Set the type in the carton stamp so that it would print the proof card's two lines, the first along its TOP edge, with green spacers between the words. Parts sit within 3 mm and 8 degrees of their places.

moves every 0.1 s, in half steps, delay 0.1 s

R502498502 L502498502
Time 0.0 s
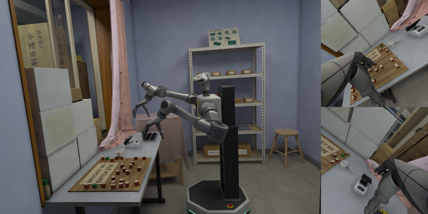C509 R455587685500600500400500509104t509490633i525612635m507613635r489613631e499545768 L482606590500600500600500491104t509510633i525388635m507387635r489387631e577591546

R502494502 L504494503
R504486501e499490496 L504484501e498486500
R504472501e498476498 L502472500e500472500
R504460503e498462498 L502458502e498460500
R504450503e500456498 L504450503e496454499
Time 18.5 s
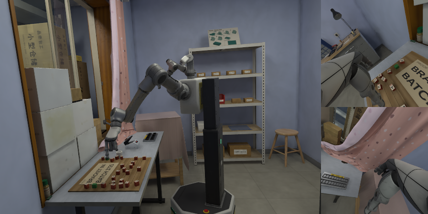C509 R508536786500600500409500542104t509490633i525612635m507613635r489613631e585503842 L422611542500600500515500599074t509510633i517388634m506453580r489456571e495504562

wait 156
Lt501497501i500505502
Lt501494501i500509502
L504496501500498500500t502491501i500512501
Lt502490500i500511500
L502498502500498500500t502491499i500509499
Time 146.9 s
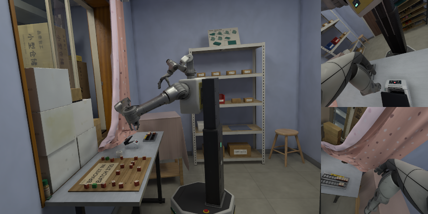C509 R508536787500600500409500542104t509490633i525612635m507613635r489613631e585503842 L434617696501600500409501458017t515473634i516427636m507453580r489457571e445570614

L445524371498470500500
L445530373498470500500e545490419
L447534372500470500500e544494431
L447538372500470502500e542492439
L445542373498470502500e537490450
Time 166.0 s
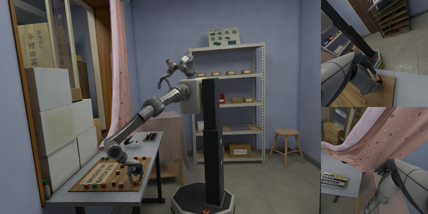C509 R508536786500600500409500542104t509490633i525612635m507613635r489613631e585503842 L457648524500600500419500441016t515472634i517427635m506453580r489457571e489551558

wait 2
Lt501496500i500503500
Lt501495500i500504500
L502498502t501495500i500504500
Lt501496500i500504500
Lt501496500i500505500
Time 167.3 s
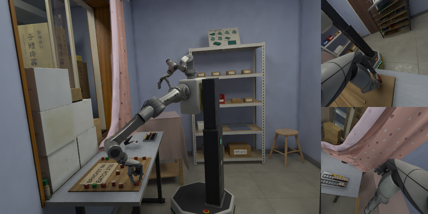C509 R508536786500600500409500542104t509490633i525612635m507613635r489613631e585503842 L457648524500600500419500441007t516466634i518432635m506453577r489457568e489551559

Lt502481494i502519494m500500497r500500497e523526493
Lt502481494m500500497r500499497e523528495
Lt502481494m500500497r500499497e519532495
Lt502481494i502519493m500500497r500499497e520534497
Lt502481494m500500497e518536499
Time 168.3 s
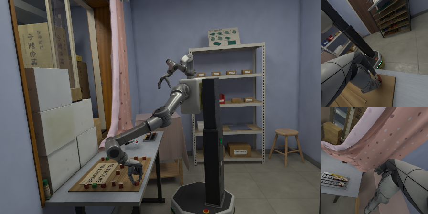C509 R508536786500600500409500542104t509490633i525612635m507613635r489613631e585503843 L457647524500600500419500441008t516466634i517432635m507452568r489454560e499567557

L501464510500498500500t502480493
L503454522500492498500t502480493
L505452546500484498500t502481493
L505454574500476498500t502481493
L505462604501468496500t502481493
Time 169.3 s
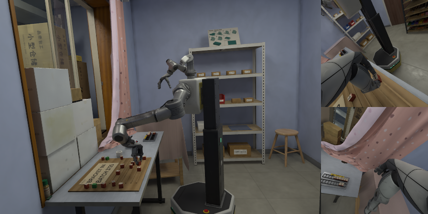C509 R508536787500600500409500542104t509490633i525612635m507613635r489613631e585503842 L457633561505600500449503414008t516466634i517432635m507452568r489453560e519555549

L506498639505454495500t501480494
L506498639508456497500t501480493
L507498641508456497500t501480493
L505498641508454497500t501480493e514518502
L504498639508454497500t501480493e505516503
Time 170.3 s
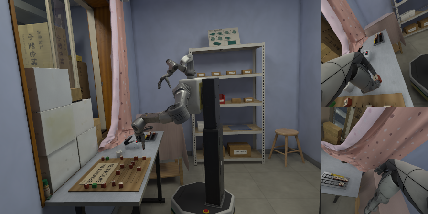C509 R508536787500600500409500542104t509490633i525612635m507613635r489613631e585503842 L459633635510599512528509404008t516466634i517432635m507452568r489453560e523563550

L507496618508462503500t501480494
L504496607506466501500t501481494e475586548
L502498611506466501500t501480493e411512525
L506500620506462501500t501480493e397524541
L509500628508460501500t501480493e437598592
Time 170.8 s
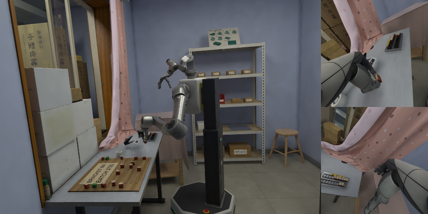C509 R509536787500600500409500542104t509490633i525612635m507613635r489613631e585503842 L459633667504598519559513421008t516466634i517432635m507452568r489453560e515587561

L508498636508458503500t501480493e481656642
L508496638508458503500t501481493
L508498638506458501500t501481493
L508498638506456501500t501481493
L508500636505456503500t501481494e521574699
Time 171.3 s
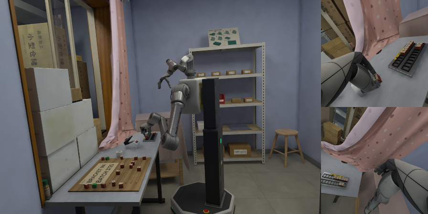C509 R509536787500600500409500542104t509490633i525612635m507613635r489613631e585503842 L460633707494596525587518454008t516466634i517432635m507452568r489453560e510627611

L510498634505458503500t500481494e509542683
L509498628505462503500t500481494e474512655
L508498608503468504500t500480494e470498626
L504500580503474504500t500480494e490494598
L503502550502484502500t500480493
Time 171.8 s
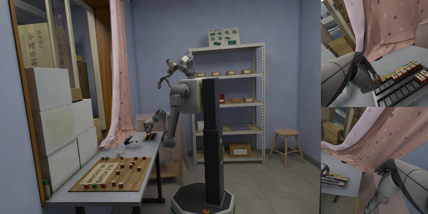C509 R509536787500600500409500542104t509490633i525612635m507613635r489613631e585503842 L461633739483595525597521486008t516466634i517432635m507452568r489453560e508631646

L503506524502492500500t500480493
L501508506t500480493
L500514498t500480493
L500516498t500480493
L500514498t500481493
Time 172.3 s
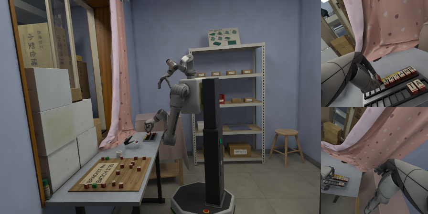C509 R509536787500600500409500542104t509490633i525612635m507613635r489613631e584503842 L461635746480595524597522494007t516466634i517432635m507452568r489453560e509631654

L502510498t500481493
Lt500480493
Lt500480494
Lt500480494
Lt500480494
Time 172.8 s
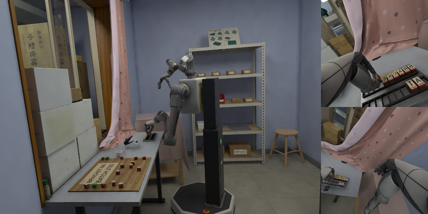C509 R509536787500600500409500542104t509490633i525612635m507613635r489613631e585503842 L462638746480595524597522494008t516466634i517432635m507452568r489453560e510631653

Lt500480493
Lt500480493
Lt500480493
L499500496t500480493
L499500494t500480493
Lt500481493
Lt500481493i503519493
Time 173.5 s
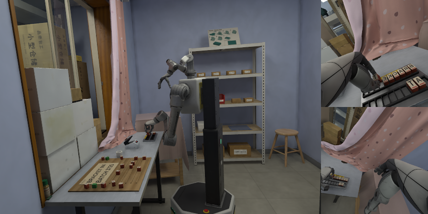C509 R509536787500600500409500542104t509490633i525612635m507613635r489613631e585503842 L461638746480595524597522494007t516466634i517432635m507452568r489453560e510631653

Lt500481493
Lt500480493
L500500498t500480494
L499508496503502504500t500480494
L499518496505506505500t500480494
L500520498503506506500t500480493
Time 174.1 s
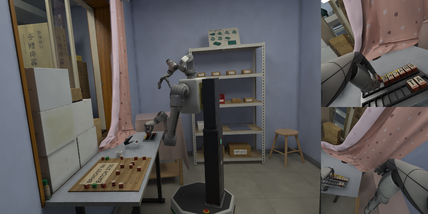C509 R509536787500600500409500542104t509490633i525612635m507613635r489613631e585503842 L461639746479594525597523493008t516466634i517432635m507452568r489453560e510631652

L500516498t500480493
L500510498t499480493
L502506498t499480493
L503504495t499480493
L505502493t499480493e495500497
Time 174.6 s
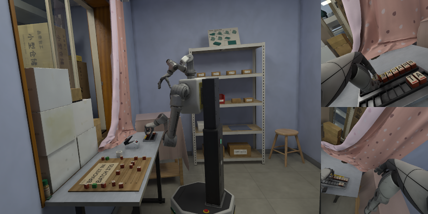C509 R509536787500600500409500542104t509490633i525612635m507613635r489613631e585503842 L461643746478594526596525491008t516466634i516432635m507452568r489453560e510632648

L503500493500500498500t499480493
L500502498495500495500t499480493
L495504505486498488500t499480493
L491506509475498481500t499481493
L492506511468500476500t499481493
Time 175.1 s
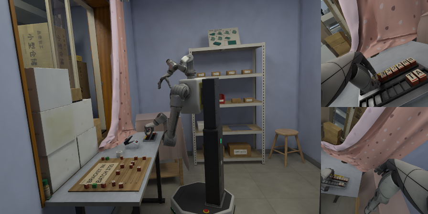C509 R509536787500600500409500542104t509490633i525612635m507613635r489613631e585503842 L461644746484597520598518491007t516465634i516432635m507452568r489453560e509632651

L492506511470502476500t499481493
L495502505482500485500t499480494
Lt499480494
Lt499480494
L502498498500500500500t499480493
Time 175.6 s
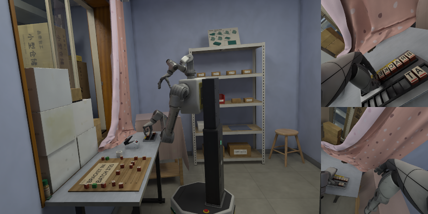C509 R508536787500600500409500542104t509490633i525612635m507613635r489613631e584503842 L460646747498600502599502489008t516466634i517432635m507452568r489453560e506629663

Lt499480493
Lt499485495i502515495
Lt500495499i501505499
Lt500501500i500499500
hold
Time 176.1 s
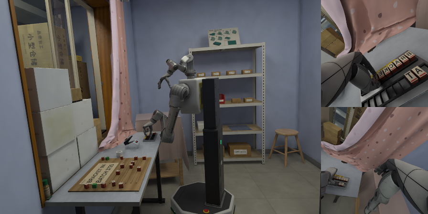C509 R509536787500600500409500542104t509490633i525612635m507613635r489613631e585503842 L460646747498600502599502489009t516467634i516432635m507452568r489453560e506629664

hold
Lt500501500i500499500
Lt500503500i500497500
Lt499504500i500496500
Li500498500m500500502r500501502
Lm500501506r500502505
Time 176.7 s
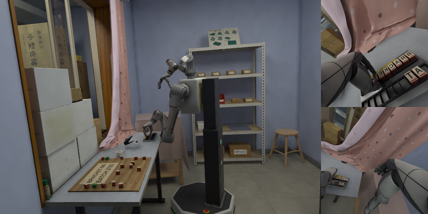C509 R509536787500600500409500542104t509490633i525612635m507613635r489613631e585503842 L460646747498600502599502489015t515470634i516428635m507452568r489453560e506629664

L500496498m500500506r500503507
L500490498m500500505r500502507e490496501
L502482498m500499504r500501505
L499468494m500499504r500500503
L497454490500498500500m500500502r500500502
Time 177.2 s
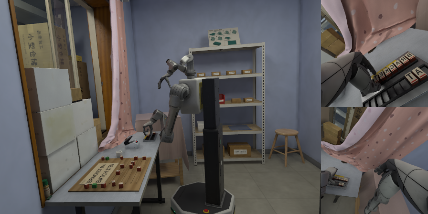C509 R509536787500600500409500542104t509490633i525612635m507613635r489613631e585503842 L460644747498600502599502489016t515472634i517427635m507452575r489456569e505628664

L488440475500494500500i499500500m500500502
L475434455500490500500m500500502
L461432429500484500500m500500502e469492493
L448432409498478500500e488496498
L440438398498476500500m500501501e527504520
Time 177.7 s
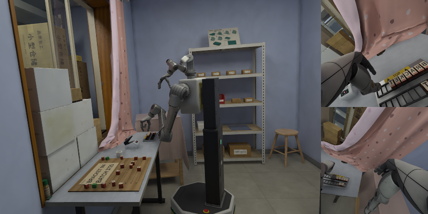C509 R509536787500600500409500542104t509490633i525612635m507613635r489613631e585503842 L455629738498600503600502496017t515472634i516426635m507452579r489456571e501627665

L440448392498474498500e545506534
L441464385498472500500e528502524
L439478386496472501500e505500503
L436492384496472501500e485500482
L434500384498472500500e473500466
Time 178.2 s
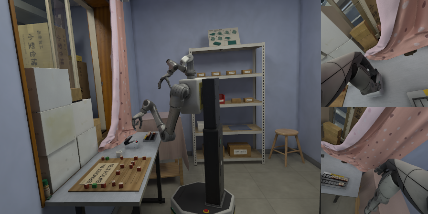C509 R509536787500600500409500542104t509490633i525612635m507613635r489613631e585503842 L439617709499600502598501520016t515472634i516426635m507453580r489456571e507628669

L436508384498472500500e471502456
L437516386496472501500e475502451
L437524386496474501500e478502447
L437530386498474502500e482502446
L437538386500472502500e484502448
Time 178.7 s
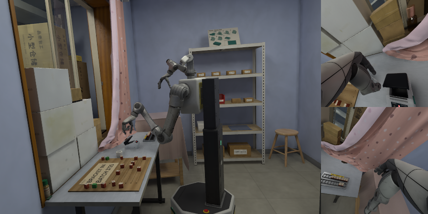C509 R509536787500600500409500542104t509490633i525612635m507613635r489613631e585503842 L422620679500600500590500543016t515472634i516426635m507453580r489456571e500628658

L436542384498472500500e483500450
L436544384498472500500e481496450
L437544386498472502500e479492453
L439542388498474502500e475490457
L442538391500474500500e470488460
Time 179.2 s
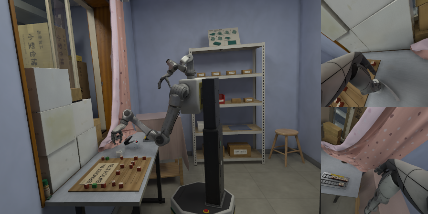C509 R508536787500600500409500542104t509490633i525612635m507613635r489613631e585503842 L403632646500600500575500566016t515472634i516426635m507453580r489456571e494626642

L450534404500478500500
L458530421498482502500
L472524448498488502500
L485518470498492502500
L496512486
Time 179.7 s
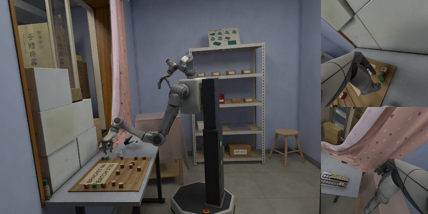C509 R508536787500600500409500542104t509490633i525612635m507613635r489613631e585503842 L393639627501600501564499577016t515472634i516426635m507453580r489456571e489624637

L499506496
L500504500
hold
L502500498
hold
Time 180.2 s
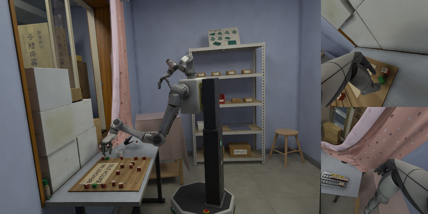C509 R508536787500600500409500542104t509490633i525612635m507613635r489613631e585503842 L392642625500600500562500578016t515472634i516426635m507453580r489456571e489624636

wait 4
L502498500
hold
hold
hold
L497508505500498500500t500499500i500501500
L493518507500496500500
L495524505
L498524500
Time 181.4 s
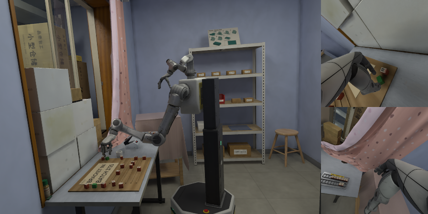C509 R508536787500600500409500542104t509490633i525612635m507613635r489613631e585503842 L391644626500600500561500579015t515471634i516427635m507453580r489456571e489624637

L502520498i500501500
L502512498
hold
L502500500
hold
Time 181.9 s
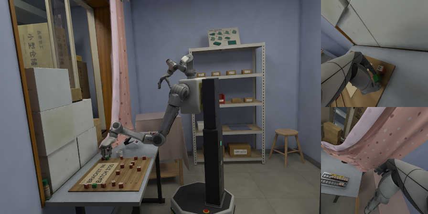C509 R508536787500600500409500542104t509490633i525612635m507613635r489613631e585503842 L391648626500600500561500579015t515471634i516427635m507453580r489456571e490625637

hold
Lt500498500i500502500
Lt501495500i501505500
Li501505500
Lt501495500i501506500
Lt500497499i500504499
Lt501490497i501511497m500500498r500500498
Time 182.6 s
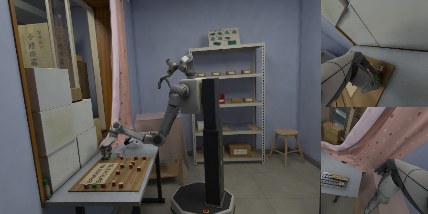C509 R508536787500600500409500542104t509490633i525612635m507613635r489613631e585503842 L391648626500600500561500579009t516467635i517431636m507453580r489456571e490625637

Lt501482494i502518493m500500496r500500497
Lt502480493i503519493r500500497
Lt502480493i504520493m500500497r500500497
L502490498t502480493i503519493m500500497r500500497
L502480500t502480494m500500497r500500497
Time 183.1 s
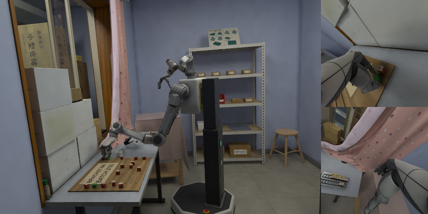C509 R508536787500600500409500542104t509490633i525612635m507613635r489613631e585503842 L391648626500600500561500579007t516466634i518433635m507453575r489456567e490625637

L502466500t502480494m500500497r500500497
L502454502t501480493m500500497r500499497
L510442513500504502500t501480493m500500497r500499497
L520434529500508502500t501480493m500500497e493496505
L536430553501512504500t501480493m500499497r500499498
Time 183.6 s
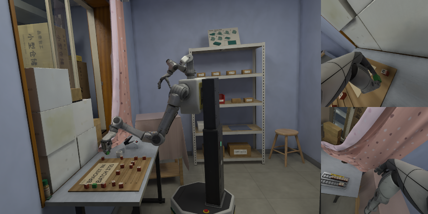C509 R508536787500600500409500542104t509490633i525612635m507613635r489613631e585503842 L392637628499600500563501578007t516466634i517433635m507453570r489455562e488624638

L550430576501518504500t501480493
L562438594499524506500t501480494m500499499r500498499
L568446605499528508500t501480494e532514536
L573460611501528508500t501480493e538514537
L573476609503528506500t501480493e542516538
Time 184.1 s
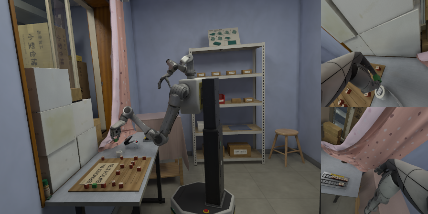C509 R508536787500600500409500542104t509490633i525612635m507613635r489613631e585503842 L406620652492600500577506564008t516466634i517433635m507452568r489453560e493626645

L571488611503528506500t501480493e548516539
L571496611503528508500t501480493e554516537
L573500611505530507500t501480493e558514534
L573502609505530507500t501480493e555512530
L573502609505530507500t501480493e550508525
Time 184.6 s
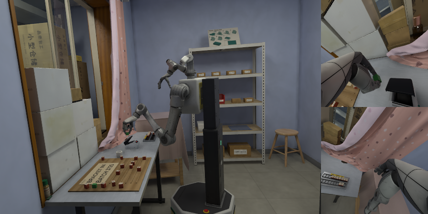C509 R509536787500600500409500542104t509490633i525612635m507613635r489613631e585503842 L427618685484599505591512540008t516466634i517433635m507452568r489453560e509631656

L571504611505528505500t501480493e529506504
L571510611507528505500t501480494e526504496
L570518607507530505500t501480494e535506503
L573524609509530505500t501480493e533506501
L573532609509530507500t501480493e512506488
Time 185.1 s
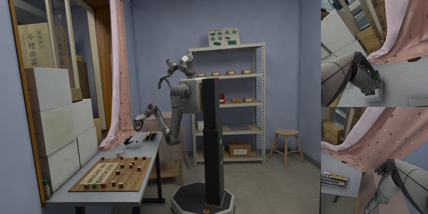C509 R508536787500600500409500542104t509490633i525612635m507613635r489613631e585503842 L443620712481597513597517518008t516466634i517433635m507452568r489453560e517632657

L568536603507528505500t501480493e510504488
L563540596507526503500t501480493e514502498
L552538577507522503500t501480493e492500489
L538538555507516503500t501480493e466498475
L523536531506510501500t501480493e457496472
